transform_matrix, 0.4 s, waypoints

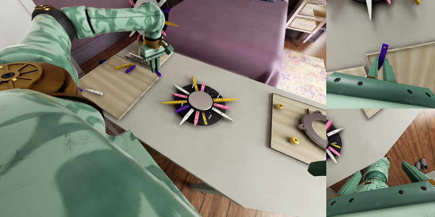R 383 -155 256, 0 0 -100, 0 -100 0, 110. L 484 434 77, -1 1 -100, -99 14 1, 13. Base. Head 48 57. Camera 192 52 455, 36 40 -84, 74 -67 0
right matrix: 1.000 0.001 -0.002 0.383 0.001 -1.000 -0.002 -0.155 -0.002 0.002 -1.000 0.256; gripper: 0.110
left matrix: -0.141 -0.990 -0.009 0.484 -0.990 0.141 0.005 0.434 -0.004 0.010 -1.000 0.077; gripper: 0.013
base: 0.000 0.000 0.000
head: 0.835 0.996

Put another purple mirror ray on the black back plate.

right matrix: 1.000 0.001 -0.001 0.383 0.001 -1.000 -0.001 -0.155 -0.001 0.001 -1.000 0.256
left matrix: -0.234 -0.972 -0.006 0.549 -0.972 0.234 0.001 0.318 0.000 0.006 -1.000 0.071; gripper: 0.000
